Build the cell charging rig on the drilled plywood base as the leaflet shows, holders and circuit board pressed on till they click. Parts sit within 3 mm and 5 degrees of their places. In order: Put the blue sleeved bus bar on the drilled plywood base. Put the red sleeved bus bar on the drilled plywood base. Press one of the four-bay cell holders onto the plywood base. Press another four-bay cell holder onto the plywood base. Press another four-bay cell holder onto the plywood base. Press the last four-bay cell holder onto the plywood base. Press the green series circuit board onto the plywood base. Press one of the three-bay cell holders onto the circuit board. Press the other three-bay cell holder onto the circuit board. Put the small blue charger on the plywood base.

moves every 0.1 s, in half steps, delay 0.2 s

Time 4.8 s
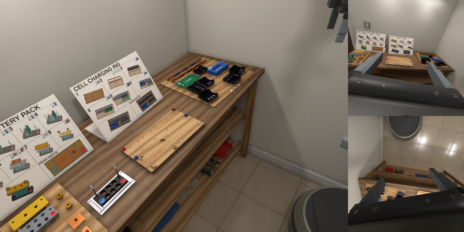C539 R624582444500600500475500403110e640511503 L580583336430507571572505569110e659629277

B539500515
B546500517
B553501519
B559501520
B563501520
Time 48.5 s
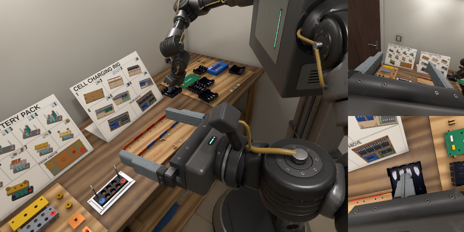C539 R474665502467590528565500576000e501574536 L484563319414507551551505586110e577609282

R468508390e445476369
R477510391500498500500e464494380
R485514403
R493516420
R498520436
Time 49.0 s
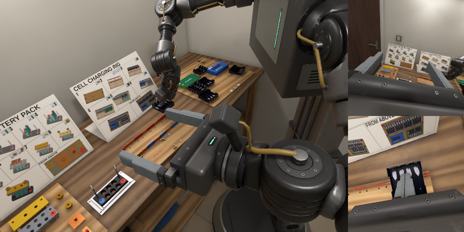C539 R465667475466590528564500577000e485567503 L484563318414507551551505586110e577609282

R499522452
R502524464
R501526478
R501524490
R502518498
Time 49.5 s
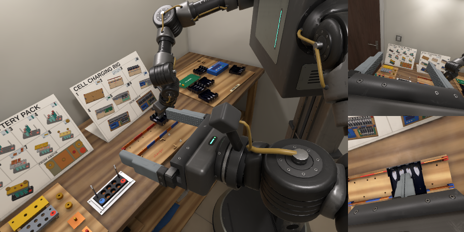C539 R464672460466590528564500577000e484573488 L484563319414507551551505586110e577609282

R500508500
hold
R500500500
hold
hold
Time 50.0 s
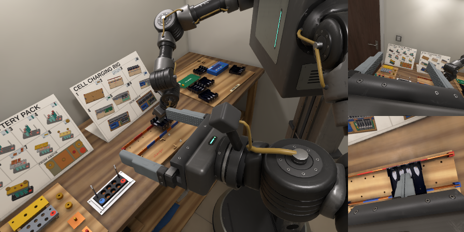C539 R464676458466590528564500577000e485576486 L484563319414507551551505586110e577609282

R500502500
R498506500
R498510500
R498514502
R500516502
R500516500498498500500
R500514500
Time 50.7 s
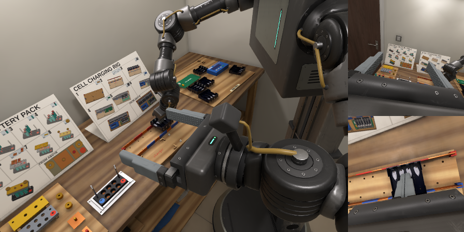C539 R464678458466590528564500577000e485577486 L484563319414507551551505586110e577609282

R500512502500500500500
R502508500
hold
hold
R500500500
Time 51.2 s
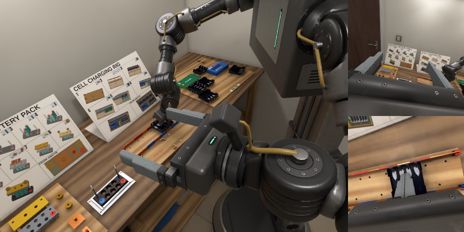C539 R464681458466590528563500577000e486579486 L484563319414507551551505586110e577609282

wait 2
R500502500
R500504500500502500500
R500508500
R500510500
R500512500
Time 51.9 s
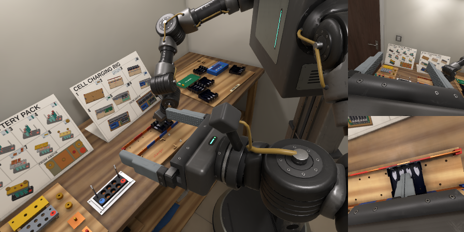C539 R464682458466590528564500577000e487580485 L484563319414507551551505586110e577609282

R500514500
R500516500
R500518500
R500520500
R500520500
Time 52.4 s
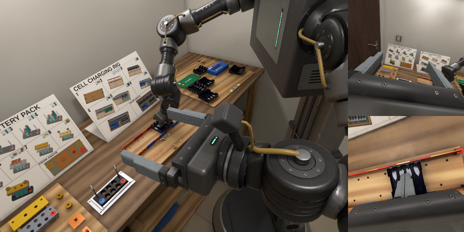C539 R464683458466589529564500577000e487581485 L485563319414507551551505586110e577609282

R498502500500500500500
R500502500
hold
hold
hold
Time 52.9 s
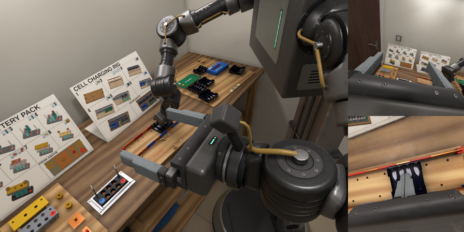C539 R464683458466589529564500577000e487581485 L484563319414507551551505586110e577609282

hold
R500502500498500498510
hold
hold
hold
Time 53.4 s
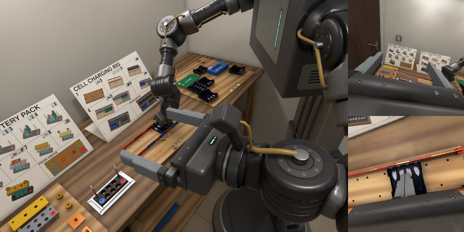C539 R464683458466590528564500577000e487581485 L484563319414507551551505586110e577609282

hold
hold
hold
R500488500
R500472500
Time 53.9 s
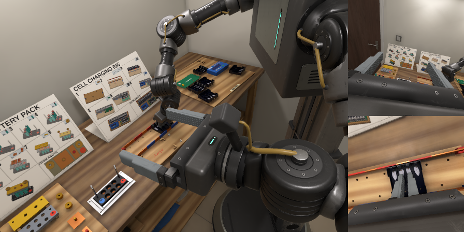C539 R464684458466590528564500577010e487581485 L484563319414507551551505586110e577609282

R501460508500504500500
R501458518500512500500
R502460536500522500500e489464515
R506466552500530500500e489460519
R513474569502536500500e490458525
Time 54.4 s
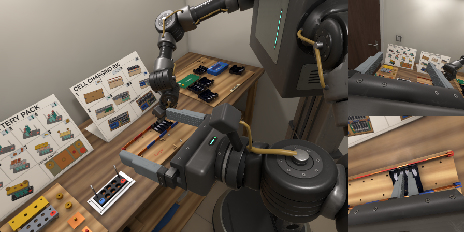C539 R464676460468590529568500573010e486577487 L484563319414507551551505586110e577609282

R517482577502538498500e494466532
R519486577500540498500e499476540
R523488579500542500500e499472538
R527490576500540500500e501476540
R529490576500540498500e505482550
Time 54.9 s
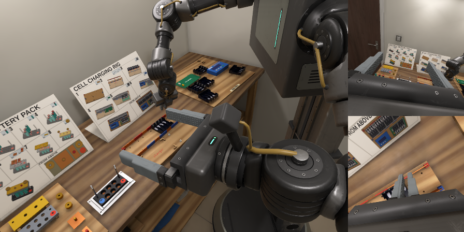C539 R467670478479590538588500548010e484568495 L484563319414507551551505586110e577609282

R531492576500540498500
R533494576500542498500
R535496574500540500500
R537496572502540500500
R539496572502540498500
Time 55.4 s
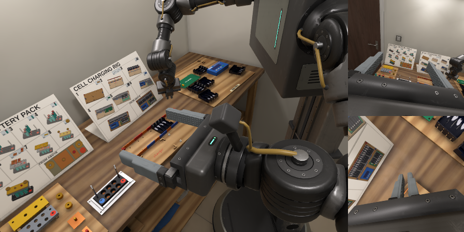C539 R475668497494590543599500515010e486564508 L484563319414507551551505586110e577609282

R541496569500540498500
R543496569500540500500
R545496569500540500500e530492564
R547498567500540500500e532490562
R546498565500540500500
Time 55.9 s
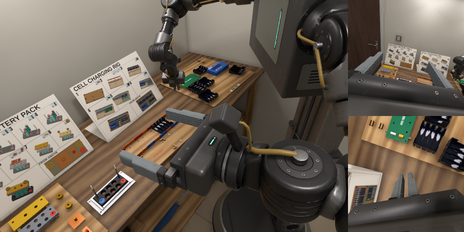C539 R485667514509590543598500480010e492564524 L484563319414507551551505586110e577609282

R548498563500540498500
R548496563500542498500
R550496563500542500500
R552498563500540500500
R556500560500540498500
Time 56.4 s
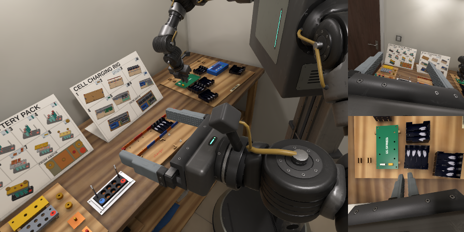C539 R497666531524590537585499447010e501562540 L484563319414507551551505586110e577609282

R556500558500540498500
R556498556500540500500
R558498556502540500500
R560498554502540500500
R560500552500540500500
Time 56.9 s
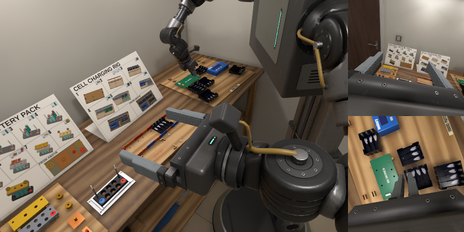C539 R511666546535590526561499421010e515561555 L484563319414507551551505586110e577609282

R562500552500540500500
R564500552500540500500
R564498550500540500500
R563498548500540500500
R565500546500540500500
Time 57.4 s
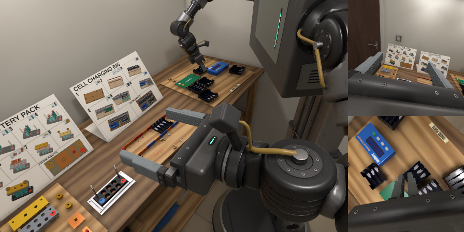C539 R526666559542590513530499405010e531560566 L484563319414507551551505586110e577609282

R569502543500540500500
R569502543500540500500
R571502541500540500500
R573502539500540500500
R575502539500540500500
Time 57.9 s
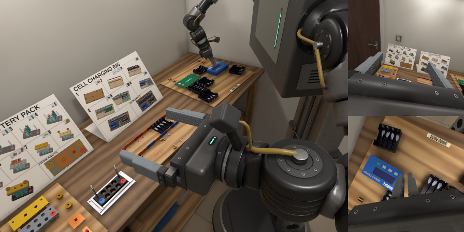C539 R543666570544590497495499400010e549558574 L484563319414507551551505586110e577609282

R573502535500538500500
R572504531500536500500
R568506525502532500500
R558506522502528500500
R547508515500522500500
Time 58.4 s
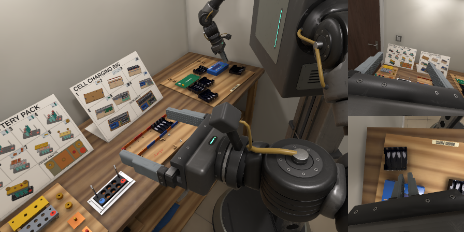C539 R563668580541590482460499408010e566554577 L484563319414507551551505586110e577609282

R539508511500518500500
R530510506500512500500
R524512504500510500500
R516510501
hold
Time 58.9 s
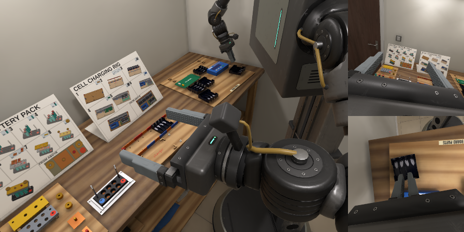C539 R572670582538590476448499415010e570553578 L484563319414507551551505586110e577609282

hold
R500502498
R506512494
R513526491502500500500
R517538489
R519542487
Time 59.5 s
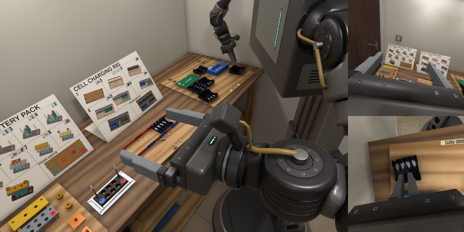C539 R574671582538589476447500415010e570554578 L484563319414507551551505586110e577609282

R517538489
R515532491
R512528493e496522496
R508522493
R506512498
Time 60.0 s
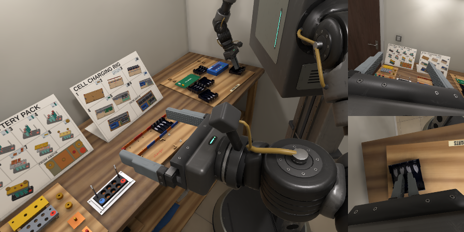C539 R578681579538590476447500415010e566559577 L484563319414507551551505586110e577609282

R500504498500500502500
hold
hold
hold
R500500500500500500490
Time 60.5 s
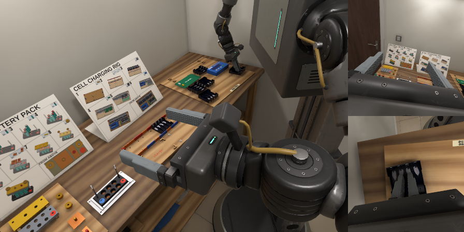C539 R579684578537590477447500415010e566561577 L484563319414507551551505586110e577609282

hold
hold
hold
R500490500
R500474500
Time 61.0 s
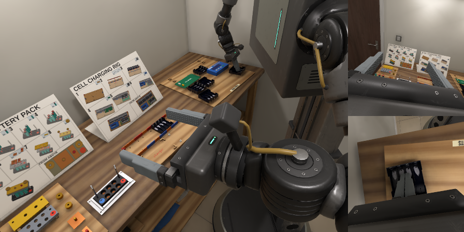C539 R579684578537590477447500415000e566561577 L484563319414507551551505586110e577609282

R498460500500498500500
R494450500500494500500
R480450497500486500500
R464458494500476500500
R447470488500466500500
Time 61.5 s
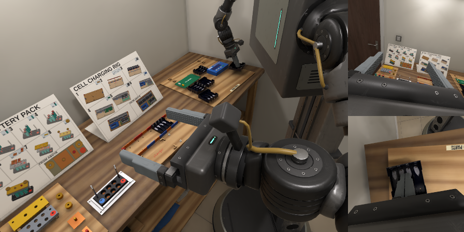C539 R578676578538590478449500414000e570556578 L484563319414507551551505586110e577609282

R437478484500462498500
R431484481500458498500
R430486479500458498500
R432488477500458500500
R432490473500460500500
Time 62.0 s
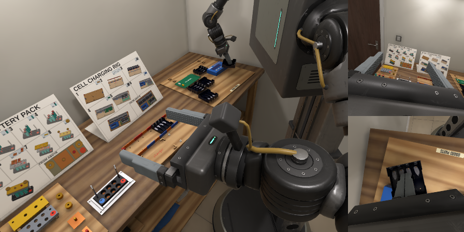C539 R564669575543590490477500403000e568554578 L484563319414507551551505586110e577609282

R434494470500460500500
R436494470500458500500
R436494468500458500500
R438494466500460498500e441514484
R435496464500460500500
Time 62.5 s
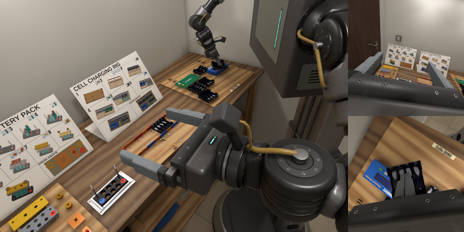C539 R547667568543590506513500401000e557559576 L484563319414507551551505586110e577609282

R437496462500458500500
R441496460500458500500e432508475
R441496460500460500500e422496469
R441496460500460500500e417486465
R443498458500460500500
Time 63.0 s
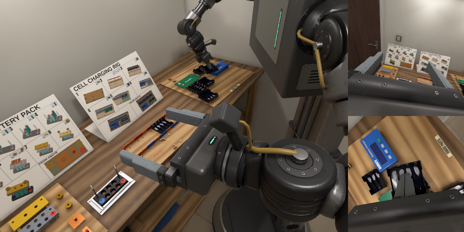C539 R532666559538590521548500412000e542562571 L484563319414507551551505586110e577609282

R443498456500458500500
R445498454500458500500e431500457
R447498453500460500500e429494453
R449498453500460500500e435496452
R448498449500460500500
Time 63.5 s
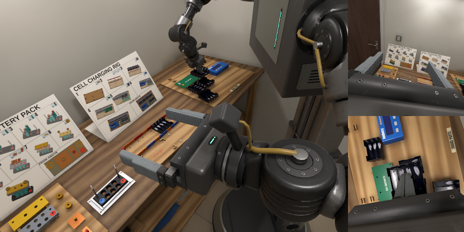C539 R517665548529590533575500434000e524561561 L484563319414507551551505586110e577609282

R448498447500458500500
R450500445500458500500e438496440
R452500445500458500500e440492438
R452498445500460500500e448498439
R456500443500460500500e456502445
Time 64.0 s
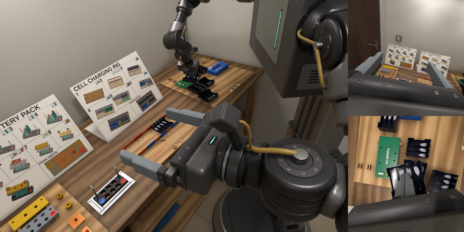C539 R505665535515590541594500466000e508561549 L484563319414507551551505586110e577609282

R458500443500460500500
R458500441500460500500
R458502439500458500500
R460502437500458502500
R461502432500460502500
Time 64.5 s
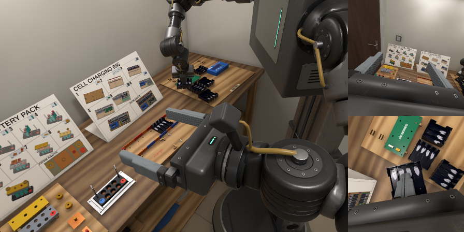C539 R492665518499590544600500504000e495561531 L484563319414507551551505586110e577609282

R465504432500460500500
R467504432500458500500
R469504430500458500500
R471506428500460500500e478506443
R473508426500460500500e480506441
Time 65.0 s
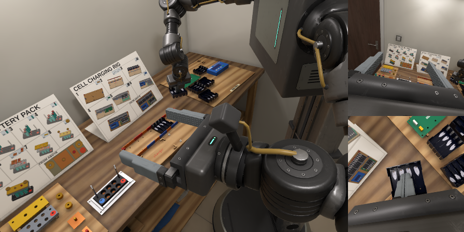C539 R484666503484590541593500536000e490563520 L484563319414507551551505586110e577609282

R477510427500460500500e484508445
R481512427498462500500e488508447
R485516431498466500500e491512455
R490518439498470500500
R495520452500476500500
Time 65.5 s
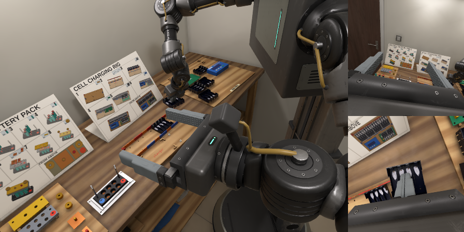C539 R478669483471590533574500567000e485566503 L484563319414507551551505586110e577609282

R498522464500482502500
R499524478500490502500
R499526490500496500500e506526500
R500520496e507522508
hold
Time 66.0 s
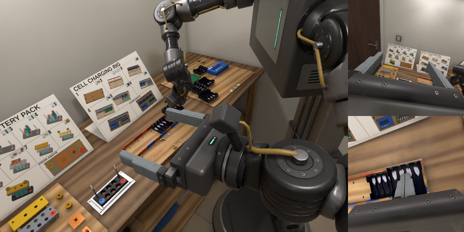C539 R477674474466590529564500577000e485571498 L484563319414507551551505586110e577609282

hold
hold
hold
R502502500500498500500
R504506500
R502510500
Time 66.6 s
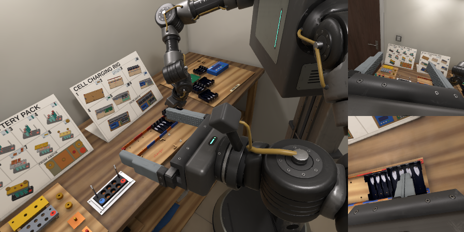C539 R477676474466590528564500577000e486573498 L484563319414507551551505586110e577609282

R500514500
R500514500
R502514500
R500514498
R498514498
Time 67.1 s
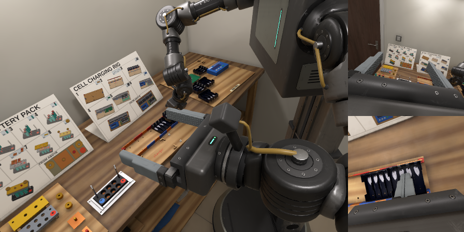C539 R477679474466590528564500577000e486575498 L484563319414507551551505586110e577609282

R498508498
hold
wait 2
R500502498
R498504498
R498506498
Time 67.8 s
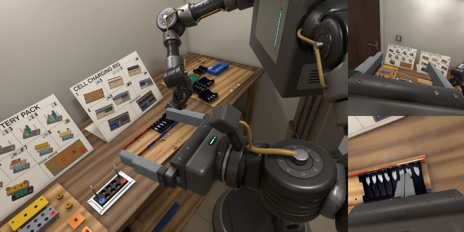C539 R477681474466590528564500577000e487577498 L484563319414507551551505586110e577609282

R500508500
R502510500
R500512500
R500514500
R500516500
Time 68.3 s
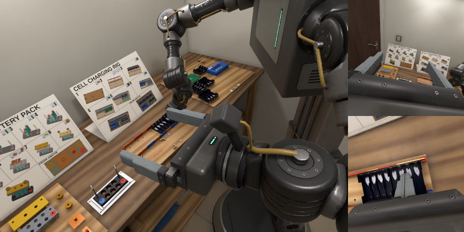C539 R477682474466590528564500577000e487578497 L484563319414507551551505586110e577609282

R500518500
R500520500e509520509
R500520500e511524515
R498502500500500500500e498496498
R500502500
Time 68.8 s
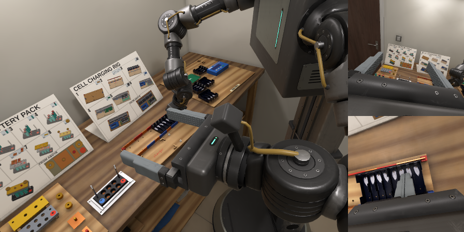C539 R477683474466589529564500577000e488579497 L485563319414507551551505586110e577609282

hold
R500502500498500500500
hold
hold
R500502500498500498510
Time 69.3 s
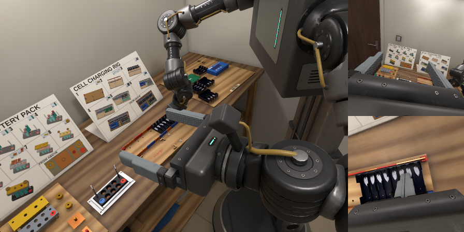C539 R477683474465589529564500577000e487579497 L484563319414507551551505586110e577609282

hold
hold
hold
R500496500
R500482500
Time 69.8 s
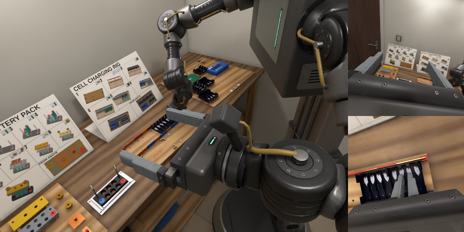C539 R477684473466590528564500577010e487579498 L484563319414507551551505586110e577609282

R500468502
R502458504500506500500
R505458508502514500500
R509464511502526502500e489474481
R511472517502534502500e486468473
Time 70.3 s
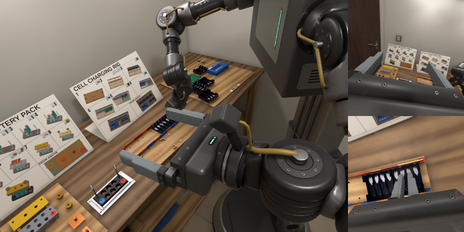C539 R477676474467590529567500574010e486574498 L484563319414507551551505586110e577609282

R515478521502538500500e486462467
R516480523502540500500e490470475
R518484525504540500500e493478482
R520488525504540500500e493476480
R518490525502540500500e495482490
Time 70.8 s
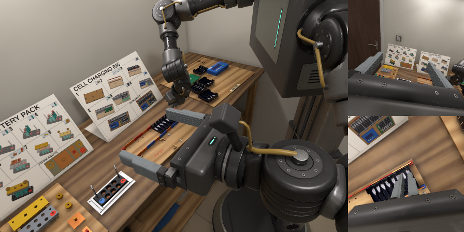C539 R480671479476589539585500552010e483568493 L484563318414507551551505586110e577609282

R520492525502540500500e498490506
R520494525502540500500e500496506
R520494525504540500500e498486496
R520494525504540500500e498488502
R520494525504540500500e501496516
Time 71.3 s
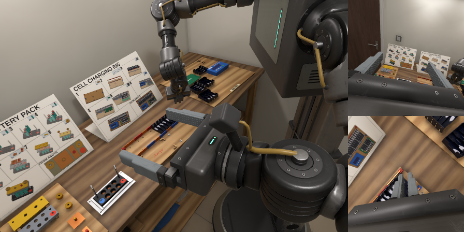C539 R485669485491588546598500520010e483564492 L484563319414507551551505586110e577609282

R522496525502542500500e502498524
R522496525502542500500e504502528
R522496525502540498500e504500528
R520496525502538498500e506504532
R520498523502540498500e506504532
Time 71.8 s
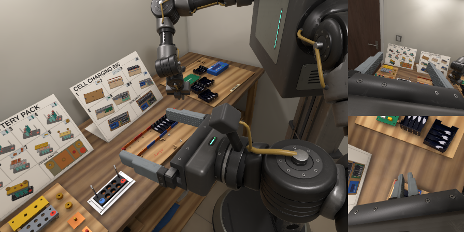C539 R490667491508587549599500484010e483563496 L484563319414507551551505586110e577609282

R522496523504540498500
R521496521504540498500e506498530
R521498521502540500500e504488526
R522498523502540500500e504486526
R522498523502540498500
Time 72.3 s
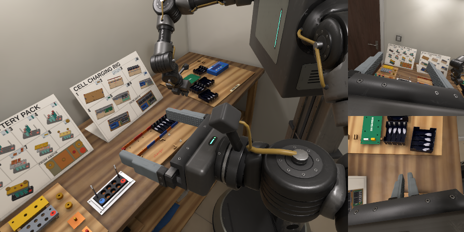C539 R496666496526585545587499452010e484563504 L484563319414507551551505586110e577609282

R521498521502540498500
R521498521502540498500
R519498521502540498500
R519498521502540498500
R519498519502540498500
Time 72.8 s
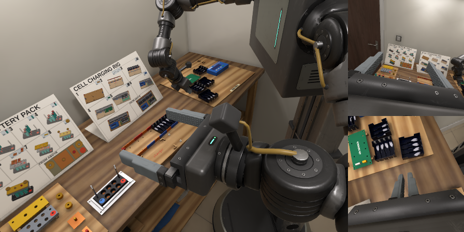C539 R501666502541584535566499425010e487562513 L484563319414507551551505586110e577609282

R521498519500540496500
R521500519500542496500
R519500521500540498500
R517500519502540498500
R517500519502540496500
